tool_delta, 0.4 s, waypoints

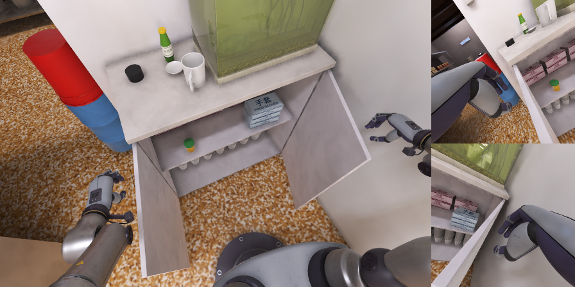R 567 708 426, -21 94 28, -8 -30 95, 30, tips 17 28 137, 25 75 138, 5 75 138, -14 75 134. L -347 690 218, -2 94 35, 34 33 -88, 30, tips 16 -28 137, 25 -75 138, 5 -74 138, -14 -76 134. Camera 1623, -3 88 48, 100 4 0

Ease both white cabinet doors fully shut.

R499471535497508494499t500501499i500499500m500500500r500500500 L498545542484500505501t500500500i500500500m500500500r500500500
